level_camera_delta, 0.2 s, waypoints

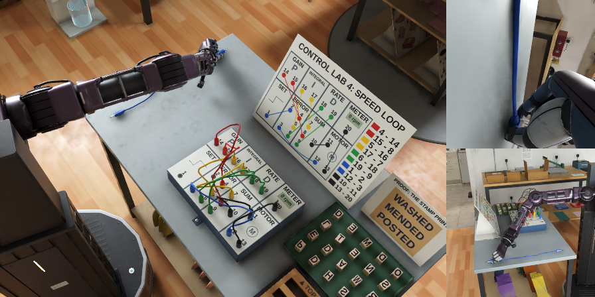R -7 1160 1125, 66 57 50, -62 3 79, 3, tips 13 30 105, 12 54 107, 5 37 62, -8 34 55, -18 32 50. Base. Camera 1170, 1 85 53, 100 -1 0

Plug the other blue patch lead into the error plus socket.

R500503499499500500497t501505498i502489497m500500500r500500500l501500499 B500500500
